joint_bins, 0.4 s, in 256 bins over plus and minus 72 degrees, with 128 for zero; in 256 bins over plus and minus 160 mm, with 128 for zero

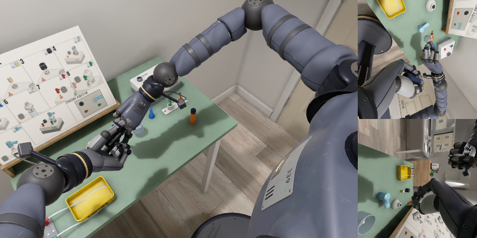R joints 92 37 -114 99 -72 11 102, 578 -22 163, 65 25 -72, -32 95 4, 2, tips 16 38 124, 24 54 126, 7 56 126, -10 43 56, -22 42 51. L joints 110 50 -125 109 165 -35 96, 479 40 304, -2 -99 12, 3 12 99, 12, tips 14 -32 124, 24 -59 125, 6 -58 124, -10 -43 56, -22 -42 51. Torso joints 729. Base. Camera 187 258 786, 32 -51 -80, -85 -53 1

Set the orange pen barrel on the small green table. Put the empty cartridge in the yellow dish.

128 128 128 128 128 128 128 0 128 128 128 128 128 128 128 128 128 128 128 128 128 128 128 128 128 128 128 128 128 128 0 128 128 128 128 128 128 128 128 128 128 128 128 128 128 128 128 128 128 131
